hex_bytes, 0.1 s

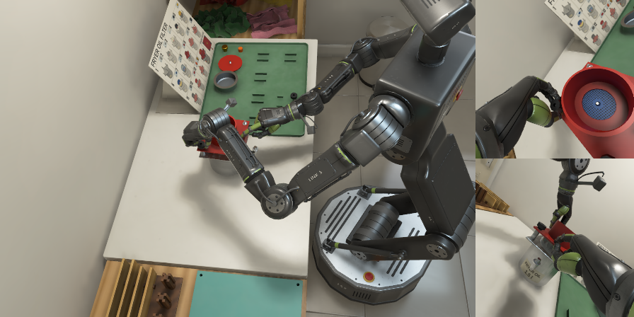R -47 1213 931, -57 82 -11, -81 -58 -14, 0, tips 33 78 94, 29 110 121, 6 40 64, -10 38 58, -22 38 55. L -231 1163 876, 1 100 -1, 83 -1 -56, 19, tips 16 -33 124, 23 -66 125, 6 -68 125, -10 -40 64, -21 -40 58. Base. Camera 2087, -8 82 57, 100 9 0

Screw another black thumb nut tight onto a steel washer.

800800800800800800FFF8008008008008008008008008008008008008008008007F67FC7F57EF80CA7CF618008008008008008008008008008017FA7EB8047F87F1800800800
